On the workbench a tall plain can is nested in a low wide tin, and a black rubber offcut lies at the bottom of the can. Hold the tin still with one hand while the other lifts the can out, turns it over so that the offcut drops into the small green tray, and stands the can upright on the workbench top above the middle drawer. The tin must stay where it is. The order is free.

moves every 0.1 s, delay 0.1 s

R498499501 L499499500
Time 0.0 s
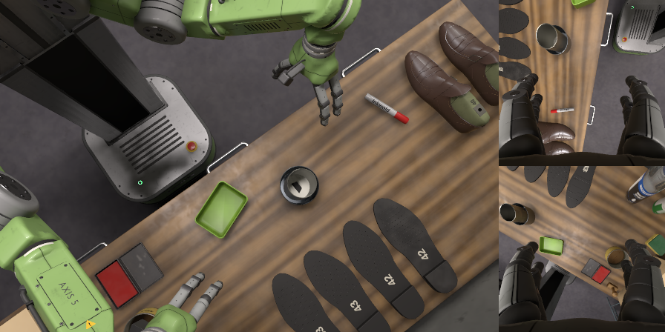C582 R474689206521598501463509407126t518426647i518574647m482574647r482426647e405649254 L529709317498597474435518574126t518574647i518426647m482426647r482574647e459676346

R500501503497501499500t500506500i500494500m500494500r500506500 L499501500499500500500
R504505506494504498500t500512500i500489500m500489500r500511500 L499503499498499501500
R510512513486508495500t500511500i500489500m500489500r500511500 L499508497495497503500
R517519521477511492500t500509499i500490499m500490499r500510499 L500513494491495505500
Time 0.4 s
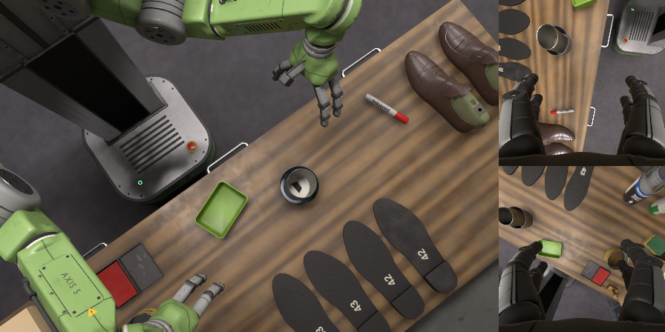C582 R476691207524597491458502409110t518437647i518563647m482563647r482437647e403654259 L529710316496596471433519572126t518574647i518426647m482426647r482574647e460677346

R522527530470513487500t500506500i500496500m500496500r500504500 L501519493488493508500
R525531535465514481500i500496500m500496500r500504500 L501522492487492509500
R524533536465512475500t500504502i500485501m500485501r500515501 L501524490486492510500
R520531534467509468500t500498500i500498500m500498500r500502500 L501525489485492510500
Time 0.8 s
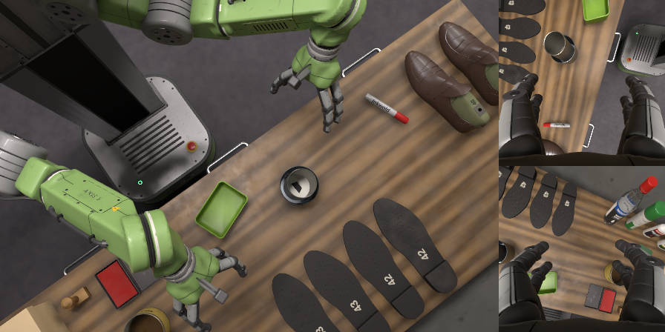C582 R487702219539574445439476424096t518443647i518555647m482555647r482445647e393677279 L530719312488588454423521561126t518574647i518426647m482426647r482574647e462681347

R517530533473502463500t500502500i500495500m500495500r500505500 L501526488485491510500
R516531535480492462500t500500499i500506499m500506499r500494499 L501526487485491510500
R517533537485479467500 L500527488485491510500
R518537537488468476500 L500526488484490510500
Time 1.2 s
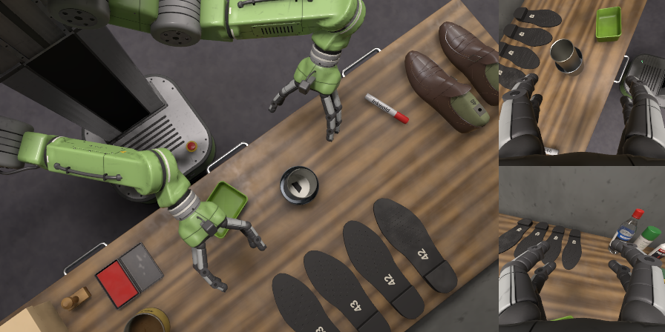C582 R495713233570528434435485425095t518444647i518555647m482555647r482445647e375696288 L530730306482574435414520546126t518574647i518426647m482426647r482574647e464686348

R518536535488461486500 L500526489485490510500
R516530532487458493500 L501526489485490510500
R514522528489460497500r500499500 L501525489485490510500
R515517527497463504500e525473484 L500526489486490510500
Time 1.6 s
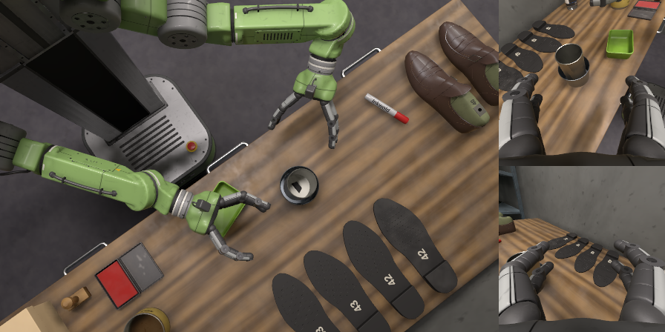C582 R502724246595510472474479406097t518443647i518556646m482556646r482444647e371700288 L531739302482558420407516532126t518574647i518426647m482426647r482574647e466690349

R517516528504467514500 L499525489486490510500
R518517528509475526500 L499523489487490509500
R516514527511483533500 L499522490489490508500
R511508523508491534500e538453488 L499518492491492506500e500513500
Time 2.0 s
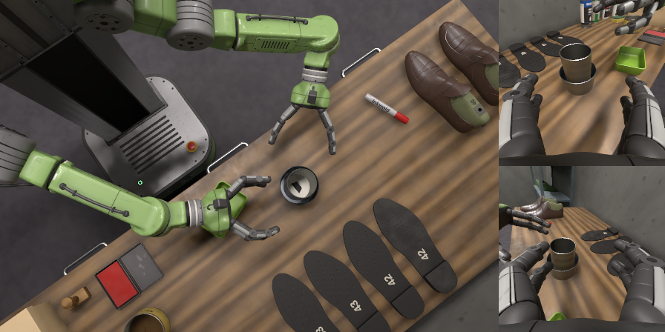C582 R510731259594532513518486403097t518444647i518556646m482556646r482443647e383687282 L532749297487539409402506517126t518574647i518426647m482426647r482574647e468694350

R506504519504495531500e531467494 L498514494493493505500
R503502512500498523500e521482498 L498508496495495504500
R502498506499500514500e515490499 L498504497
R499500503499500507500e507497500 L498501499499499501500
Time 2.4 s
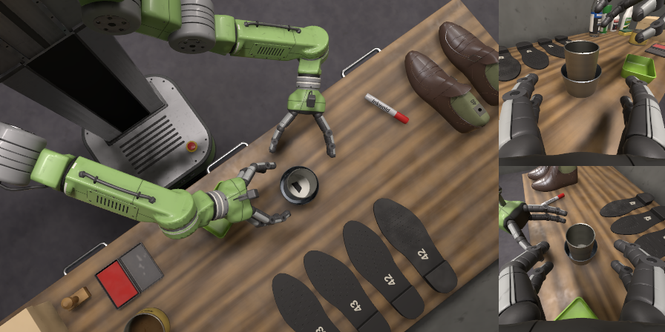C582 R512734266575563521527499404097t518444647i518556646m482556646r482443647e395673279 L532754294493530405400500508126t518574647i518426647m482426647r482574647e469698350

hold
L499499500
hold
hold
hold
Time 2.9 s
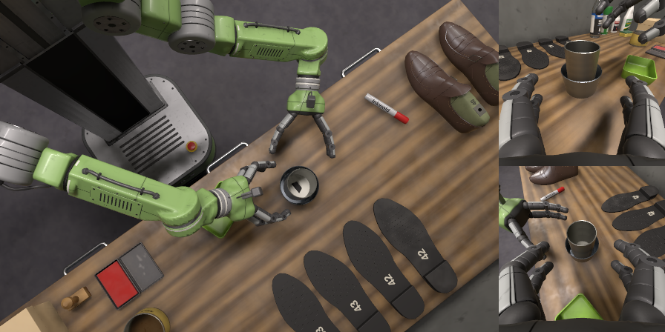C582 R512734267572566521528500404097t518444647i518556646m482556646r482443647e397672279 L532754294493529405400500507126t518574647i518426647m482426647r482574647e469699350

R498499500 L498499501
L497498501
hold
hold
hold
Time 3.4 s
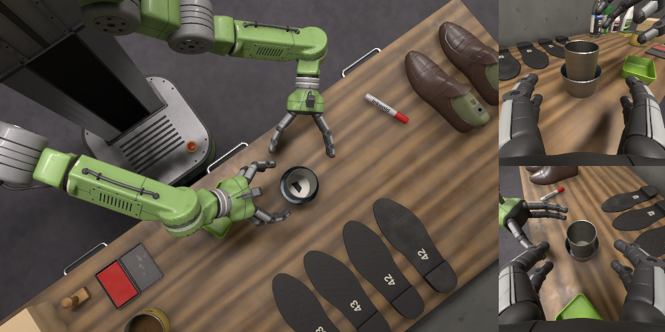C582 R512734267572566521528500404097t518444647i518556646m482556646r482443647e397672279 L531754294493529405400500507126t518574647i518426647m482426647r482574647e468699350

R502502502t500503500i500496500m500496500r500503500 L499503494t500497500i500503500m500503500r500497500
R507507503t500505500i500495500m500495500r500505500 L499507487t500495500i500505500m500505500r500495500
R515514505i500495500m500495500r500505500 L498512477t500495500i500505500m500505500r500495500
R522519507t500503500i500495500m500495500r500505500 L499516469t500496500i500504500m500504500r500496500
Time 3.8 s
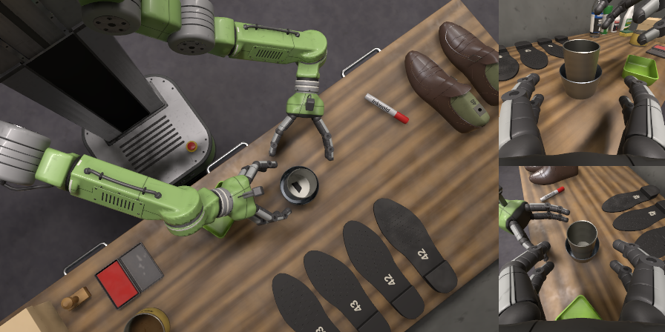C582 R514736268572566521527500404090t518447647i518553646m482553646r482446647e400673278 L531756291493529405400500507124t518570647i518430647m482430647r482570647e469699348

R526524508i500495500m500495500r500505500 L498518464t500497500i500505500m500505500r500496500
R527525508t500502500i500494500m500494500r500505500 L498516464t500497500r500496500
R523521508t500503500i500495500m500495500r500505500 L497510472t500497500i500504500m500504500r500496500
R518516507t500503500i500495500m500495500r500505500 L497505481t500497500i500504500m500504500r500496500e506498493
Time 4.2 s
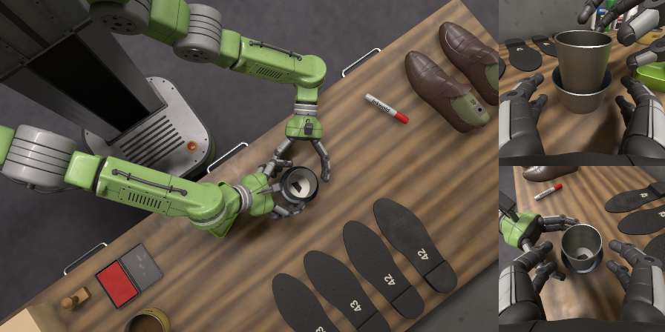C582 R524745270572566521528500404083t518449647i518548646m482548646r482451646e410675277 L531763278492529405400499508115t518566647i518435647m482435647r482565647e472700345

R510510504t500504500i500495500m500495500r500505500 L497501491t500497500i500504500m500504500r500496500
R503504502t500504500i500495500m500495500r500505500 Lt500497500i500504500m500504500r500496500
R499501501t500504500i500495500m500495500r500505500 Lt500497500i500504500m500504500r500496500
R499499501t500504500i500495500m500495500r500505500 Lt500497500i500504500m500504500r500496500
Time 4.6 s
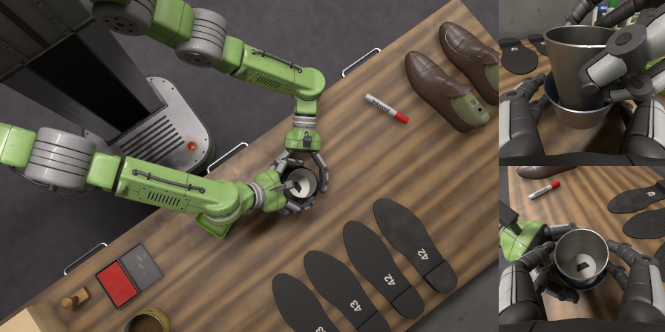C582 R530750272572566521528500404072t518454647i518542646m482542646r482457646e416676277 L531764273493529405400500507106t518562647i518440647m482440647r482560647e473700343

Rt500504500i500495500m500499500r500505500 Lt500497500i500504500m500504500r500496500
Rt500505500i500500501r500501500 Lt500497500i500504500m500504500r500496500
Rt500505500i500501500m500501500r500500501 Lt500497500i500504500m500504500r500496500
Rt500501500i500498500m500498500r500502500 L499500500t500497500i500504500m500504500r500496500
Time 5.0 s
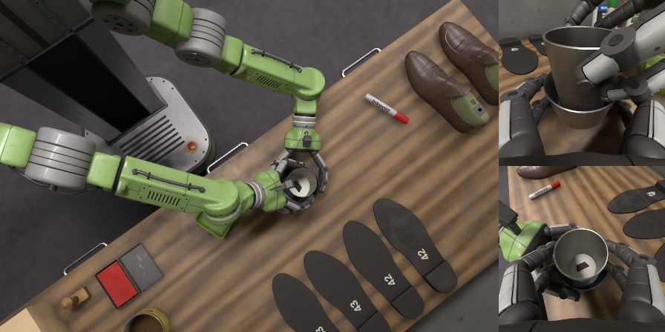C582 R530750272572566521528500404065t518458647i518539647m482541646r482459647e417676277 L531764273493529405400500507097t518558647i518445647m482445647r482556647e474700343

Rt500504499i500490498m500491499r500509499 Lt500496500i500505500m500504500r500496500
Rt500508499i500484498m500484498r500515498 Lt500501500i500499500m500505500r500496500
Rt500511498i500482497m500482497r500517497 Lt500499500i500502500m500501500r500499500
Rm500484498 Lt500494500i500508500m500507500r500493500
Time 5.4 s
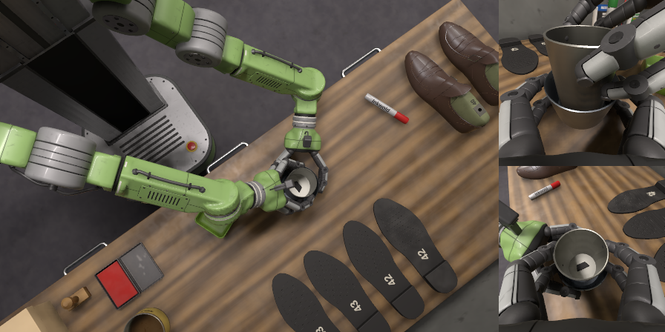C582 R530750272572566521528500404062t518460647i518538646m482539646r482460647e417676277 L531764273493529405400500507094t518556647i518446647m482448647r482553647e474700343

Ri500485498 Lt500489500i500515500m500513500r500486500
Rt500510499 Lt500488500i500518500m500517500r500483500
Lm500517500
hold
R498494500
R498485500e495501501
R499472500e490503502
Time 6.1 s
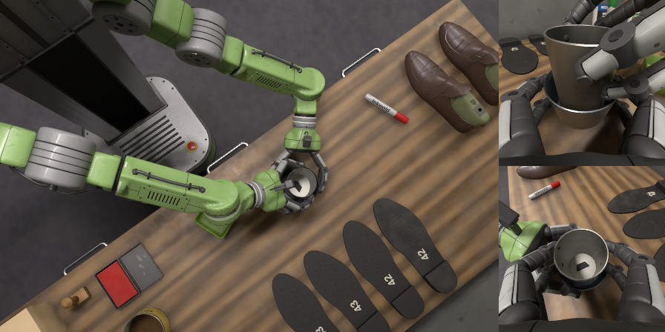C582 R530750272572566521528500404061t519460646i518538646m482539646r482460646e416676277 L531764273493529405400500507091t518555646i518447646m482449646r482551646e474700343

R499461501e487504503
R499458500e489501503
R498465500e494498501
R499478500
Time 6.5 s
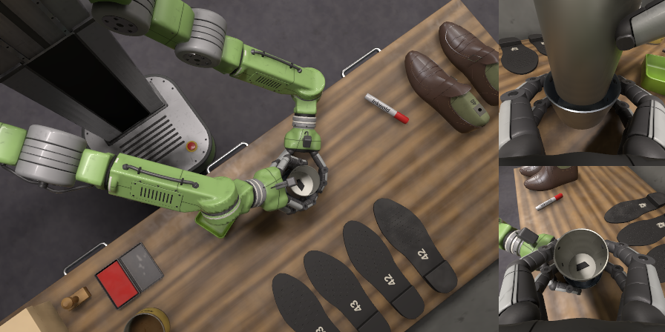C582 R530736272572566520527500404061t519460646i518538646m482539646r482460646e411677278 L531764273493529405400500507091t518554646i518447646m482449646r482551646e473700343

R499490500
hold
hold
R493499500502501498500
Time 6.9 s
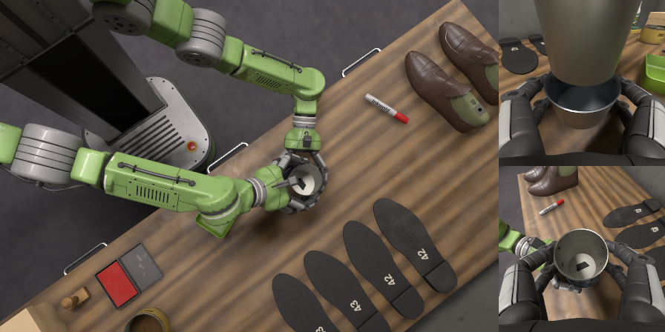C582 R530731272572566520527500404061t519460646i518538646m482539646r482460646e411676278 L531764273493529405400500507091t518555646i518447646m482449646r482551646e474700343

R486499499505503497500
R475500498515510496500
R465500496526517495500
R453501495537523495500
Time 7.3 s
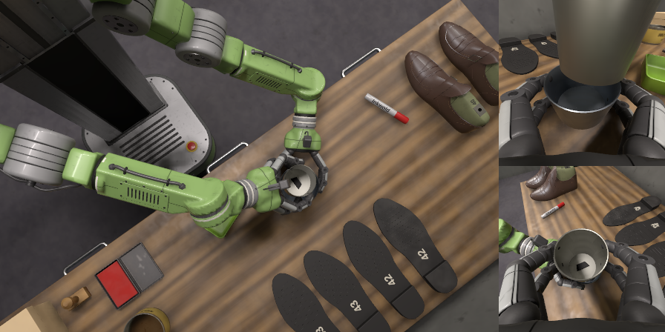C582 R525731272576562522522508403061t519460646i518538646m482539646r482460646e404678279 L531764273493529405400500507091t518555646i518447646m482449646r482551646e474700343

R447501495545525495500
R444502494550524495500
R445503494552522496500
R450504495553518496500
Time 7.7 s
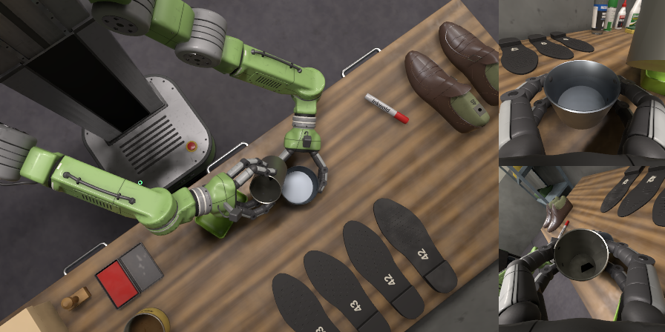C582 R505731270587542525493561421061t519460646i518538646m482539646r482460646e382685283 L531764273493529405400500507091t518554646i518447646m482449647r482551646e474700343

R458506496554515496500
R470507496555512496500
R481507498556509496500
R491508499557505497500
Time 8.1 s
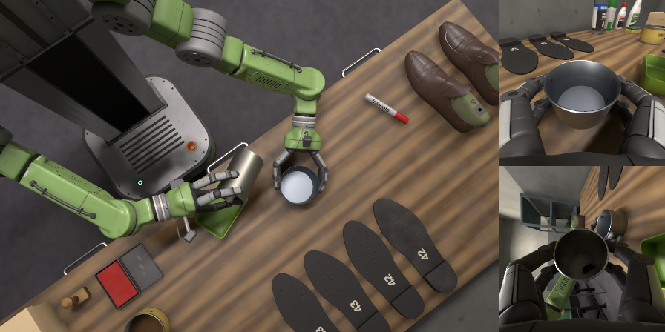C582 R489732268595518527485598487061t519460646i518538646m482539646r482460646e369689287 L531764273493529405400500507091t518554646i518447646m482449647r482551646e474700343

R496508499556502498500
R499506500555499501500
R499505500553497505500
R499503501550495508500
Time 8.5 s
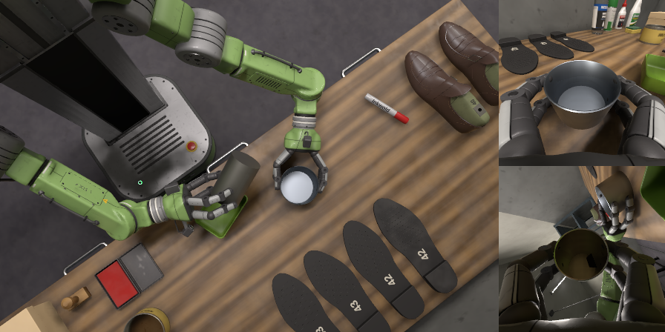C582 R487735267596492527486571569061t519460646i518538646m482539646r482460646e375695283 L531764273493530405400500507091t518555646i518447646m482449646r482551646e474700343

R499502501545495510500e508497494
R499500501534496509500
R499499500523497506500
R498499500511498503500
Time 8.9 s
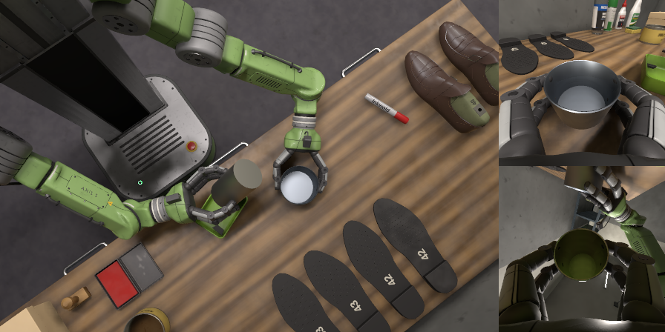C582 R487736267596488527477524594061t519460646i518538646m482539646r482460646e377694282 L531764273493529405400500507091t518554646i518447646m482449647r482551646e474699343

hold
R499499500500500500500
hold
R499499501499500500500i500484497m500484498r500516498
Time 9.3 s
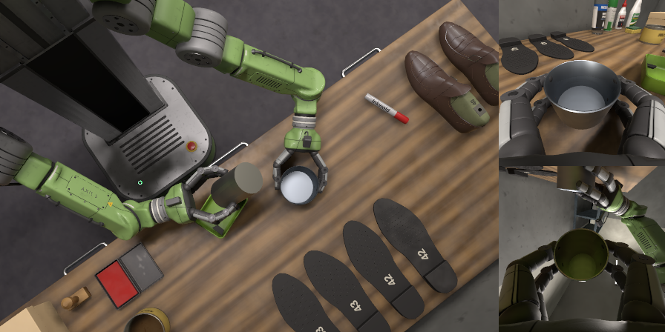C582 R487736267595488527475514596061t519460646i518538646m482539646r482460646e377694282 L531764273493529405400500507091t518554646i518447646m482449646r482551646e474699343

R499499500493501499500
R499499499485502499500
R501499496471502498500
R503498493458502497500e497495500
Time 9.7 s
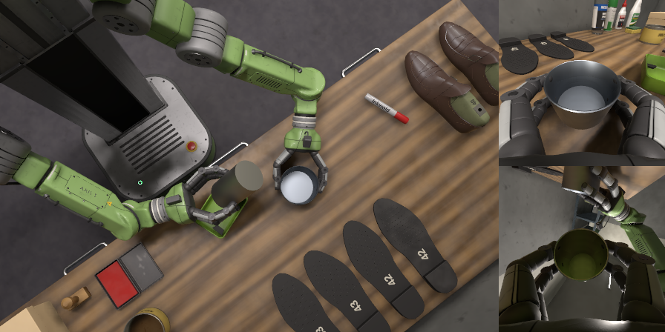C582 R487736267596491527476528593061t519460646i518537646m482539646r482460646e376694282 L531764273493529405400500507091t518554646i518447646m482449646r482551646e474699343

R506497488450501497500e499492499 Le502499500
R508497484446499499500
R510497479445496500500
R512497476445494501500
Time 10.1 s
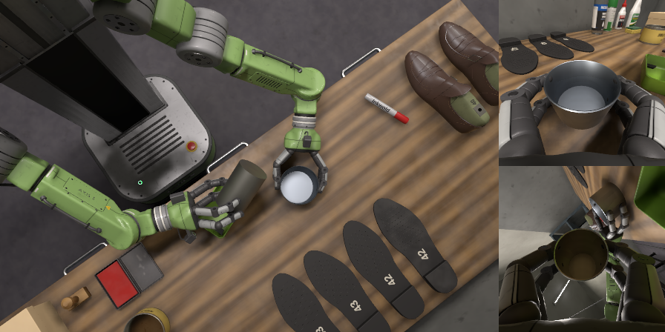C582 R491736261595511528477587543061t519460646i518537646m482539646r482460646e376690282 L531764273493529405400500507091t518555646i518447646m482449646r482551646e474699343

R513498474446491501500
R514497474446488501500
R514498474447484501500
R514497474448482501500
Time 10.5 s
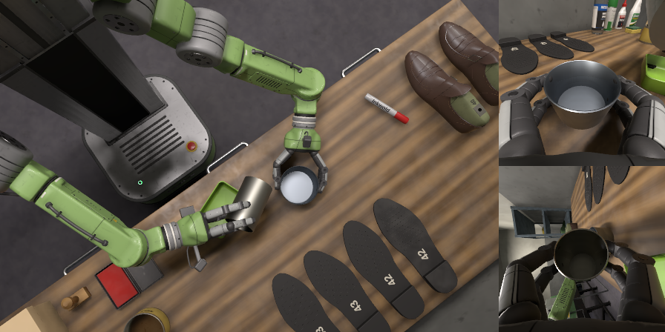C582 R496736251591531526475594476061t519460646i518537646m482539646r482460646e380689278 L531764273493529405400500507091t518555646i518447646m482449646r482551646e474699343

R513498476450479502500
R511501479451477503500
R510505482452474502500
R507511486454472501500
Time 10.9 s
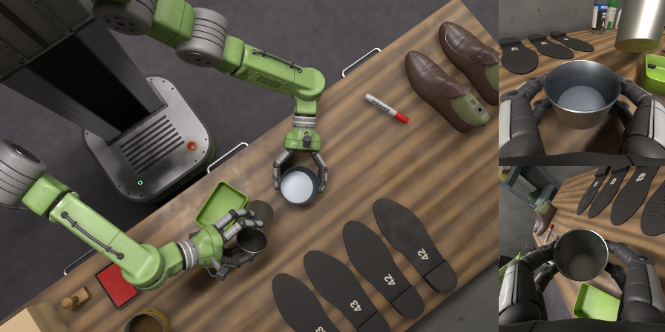C582 R502737240581554524496545411061t519460646i518537646m482539646r482460646e390686271 L531764273493530405400500507091t518555646i518447646m482449646r482551646e474699343

R504515491461474500500
R502518495470478499500
R500520498481486499500
R499519499491493500500
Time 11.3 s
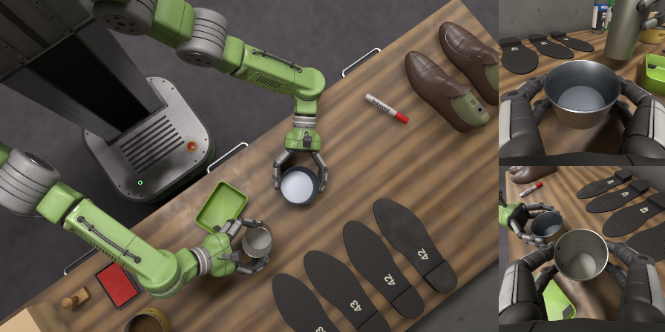C582 R503745237574563521526502403061t519460646i518537646m482539646r482460646e395687268 L531764273493529405400500507091t518555646i518447646m482449646r482551646e474699343

R498515500
R499511500
R498507500500501500500
R499503501
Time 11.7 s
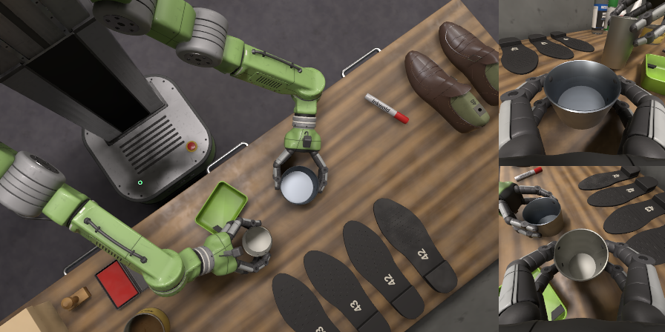C582 R503751237574564521528500404061t519460646i518537646m482539646r482460646e396688267 L531764273493529405400500507091t518555646i518447646m482449646r482551646e474699343

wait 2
R498500500
hold
Rt500507499i500488498m500488498r500512499 Lt500492500i500513500m500512500r500488500
Rt500502500i500496500m500496500r500504500 Lt500497500i500504500m500504500r500496500
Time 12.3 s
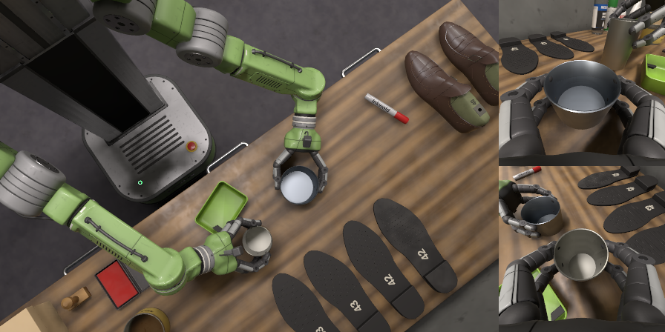C582 R503751237574564521527500404063t519459647i518538647m482540646r482459647e396688267 L531764273493529405400500507093t518556646i518446646m482448646r482552646e474699343

R499499500t500499500i500501500m500501500r500499500 L499498500t500501500i500499500m500499500r500501500
Rt500499500i500501500r500499500 Lt500501500i500499500m500499500r500501500
Rt500499500i500502500m500502500r500499500 Lt500502500i500498500m500498500r500502500
Rt500498500i500502500m500502500r500498500 Lt500502500i500498500m500498500r500502500
R498498500t500495500i500507500m500506500r500494500 L499498501t500505500i500495500m500494500r500506500
R495496499t500490500i500512500m500511500r500489500 L499497505t500509500i500490500m500489500r500511500
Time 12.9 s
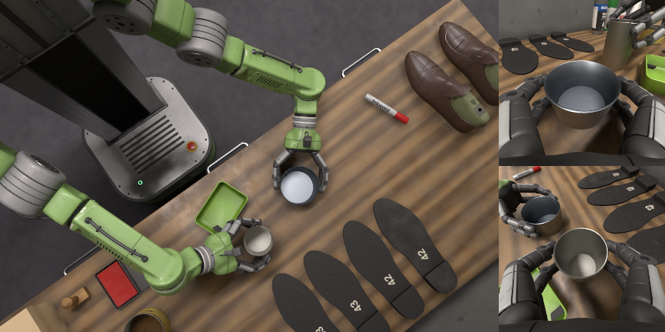C582 R503751237574564521527500404068t519457647i518541647m482542646r482457647e397688267 L531764273493529405400500507097t518558646i518444646m482446646r482554646e474699343

R491492498t500486500i500516500m500515500r500485500 L499496510t500509501i500486500m500485500r500515500
R484485497t500487500i500515500m500514500r500487500 L499491518t500511501i500486500m500485500r500515500
R478478495 L500485526
R473471493m500505500 L501477534t500505499
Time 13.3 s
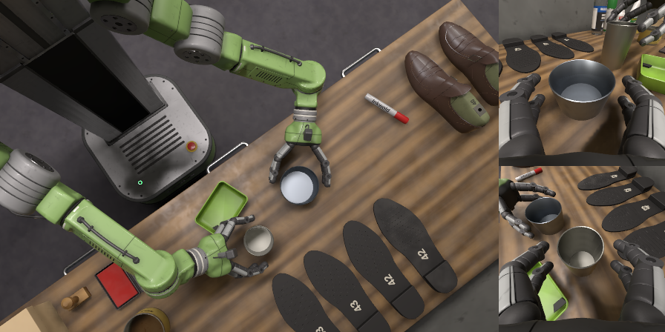C582 R499747236574564521527500404100t519442647i518558647m482557647r482442647e394689268 L531762278493529405400500507126t518571647i518428646m482428646r482572646e473699345

R470467492 L501472538
R471466492 L501471537
R475470493 L501474532t500501500
R482477495 L501479522
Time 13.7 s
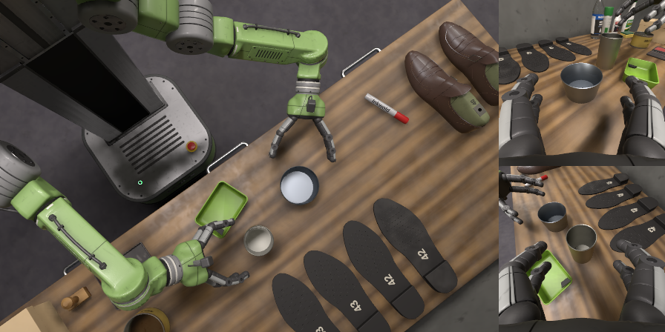C582 R488734233574564520527500404104t519440647i518560647m482560647r482440647e385687271 L532751293494530405400500507126t518574646i518426646m482426646r482574647e468697349

R488486497 L500486514
R494493499 L500492506
L499497502
hold
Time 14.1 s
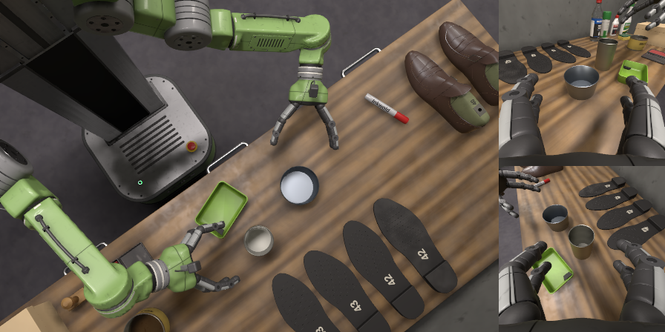C582 R484729232574564521527500404104t519440647i518560647m482560647r482440647e382685273 L532746298493529405400500507126t518574646i518426646m482426647r482574647e467696351

hold
hold
hold
hold
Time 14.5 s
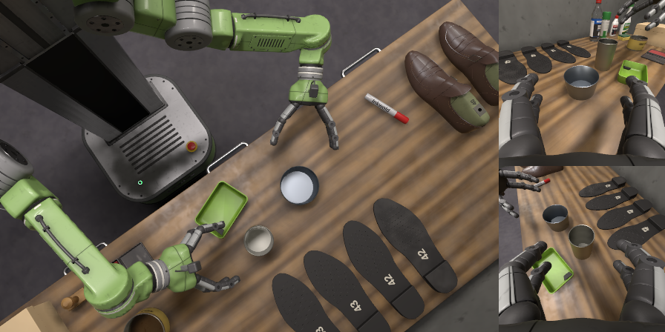C582 R484729232574564521527500404104t519440647i518560647m482560647r482440647e382685273 L532746298493529405400500507126t518574646i518426646m482426647r482574647e467696351

hold
hold
hold
hold
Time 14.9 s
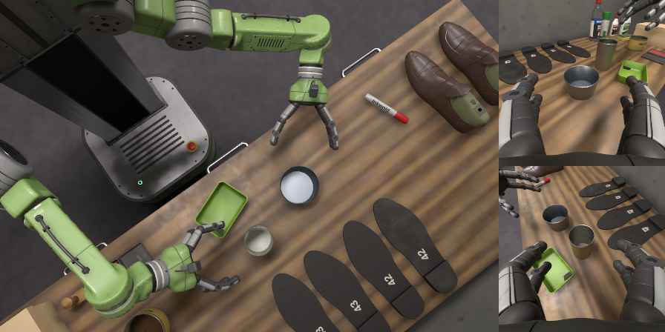C582 R484729232574564521527500404104t519440647i518560647m482560647r482440647e382685273 L532747298493529405400500507126t518574646i518426646m482426647r482574647e467696351

done
